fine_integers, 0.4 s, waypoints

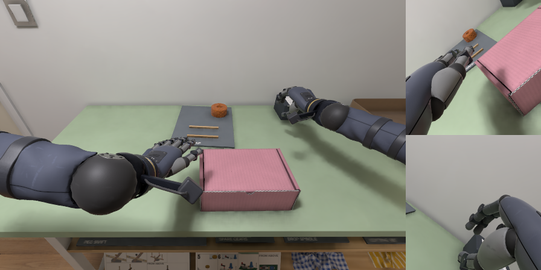R 760 -324 924, 66 9 -75, 74 12 66, 34, tips 15 20 125, 24 69 126, 6 69 126, -10 40 66, -21 39 60. L 442 35 915, 22 -15 -96, -93 27 -26, 30, tips 55 -104 74, 27 -143 97, 4 -153 102, -18 -145 97, -40 -123 85. Base. Head -3 36. Camera 137 -4 1268, 80 -4 -59, -5 -100 0
76024,-32420,92428,16653,19527,7232,3410,1545,1973,12484,2356,6853,12580,623,6913,12553,-966,4035,6600,-2143,3877,5982,44152,3502,91464,-18036,24325,-3963,2953,5541,-10370,7425,2658,-14348,9697,393,-15299,10214,-1776,-14477,9732,-4013,-12301,8490,0,0,0,-488,6357

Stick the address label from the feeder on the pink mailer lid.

78985,-40573,90249,17299,17287,7507,1909,1568,3376,12182,2335,6282,12386,623,6315,12362,-966,4036,6460,-2150,3900,5839,44149,3499,91455,-18037,24324,-3958,2958,5544,-10353,7465,2652,-14330,9731,397,-15302,10208,-1754,-14455,9754,-4022,-12301,8486,1,-1,-1,-491,6357
